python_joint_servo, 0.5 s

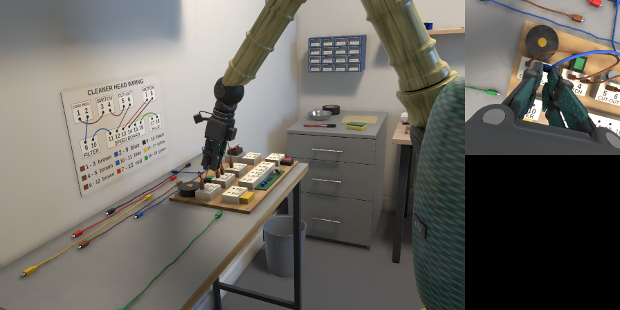R joints 157 0 -20 120 22 -21 -14, 668 -401 118, 30 -9 -95, -38 -92 -4, 11. Torso joints 476. Camera 499 701 499, 9 -95 -31, -100 -7 -6
arm.servo_j([2.747, -0.002, -0.343, 2.101, 0.389, -0.367, -0.241])
arm.gripper.move(0.011)
torso.move(0.476)

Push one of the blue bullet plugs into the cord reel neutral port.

arm.servo_j([2.706, 0.022, -0.329, 2.112, 0.396, -0.308, -0.240])
arm.gripper.move(0.000)
